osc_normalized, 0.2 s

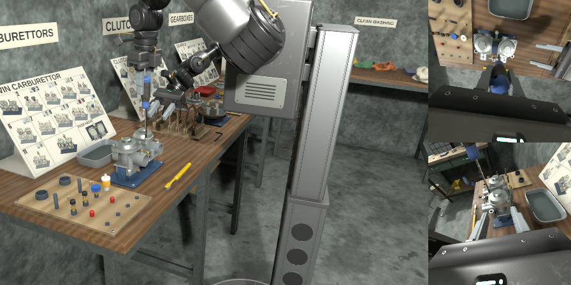R 417 -129 1008, 13 90 -42, 99 -15 0, 48. L 409 2 1135, 4 -1 -100, -22 -97 0, 33. Base. Camera -19 987 1428, 18 -90 -40, -97 -23 6

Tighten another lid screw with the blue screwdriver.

[0.000, 0.000, 0.000, 0.000, 0.000, 0.000, 0.13, 0.002, 0.007, 0.038, 0.001, -0.001, 0.321, 1.00, 0.000, 0.000, 0.000]
